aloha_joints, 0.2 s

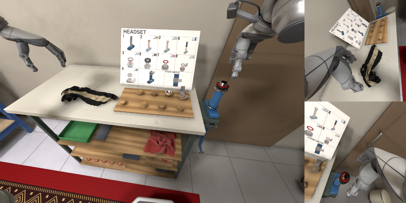R joints 136 79 -110 134 88 -78 97, 544 -240 207, 0 0 -100, 94 -35 0, 69, tips 9 -8 133, 16 109 135, 7 47 80, -11 43 71. L joints 52 96 -23 98 121 -81 -26, 554 481 177, 0 0 -100, -64 77 0, 81, tips 11 -2 134, 25 -100 136, 7 -100 135, -11 -100 131. Torso joints 481. Base. Head 5 42. Camera 137 8 389, 74 6 -67, 9 -100 0
[0.901, 1.668, -0.409, 1.704, 2.106, -1.406, -0.453, 0.78, 0.011, -0.002, 0.134, 0.025, -0.100, 0.136, 0.007, -0.100, 0.135, -0.011, -0.100, 0.131, 2.370, 1.385, -1.916, 2.332, 1.537, -1.353, 1.698, 0.67, 0.009, -0.008, 0.133, 0.016, 0.109, 0.135, 0.007, 0.047, 0.080, -0.011, 0.043, 0.071, 0.481, 0.000, 0.000, 0.000, 0.088, 0.732]

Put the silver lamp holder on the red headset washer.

[0.901, 1.668, -0.409, 1.703, 2.106, -1.407, -0.453, 0.78, 0.011, -0.001, 0.134, 0.025, -0.100, 0.135, 0.007, -0.100, 0.135, -0.011, -0.100, 0.131, 2.359, 1.365, -1.911, 2.319, 1.532, -1.339, 1.691, 0.53, 0.011, 0.003, 0.134, 0.016, 0.098, 0.135, 0.007, 0.047, 0.080, -0.011, 0.043, 0.071, 0.481, 0.000, 0.000, 0.000, 0.089, 0.731]
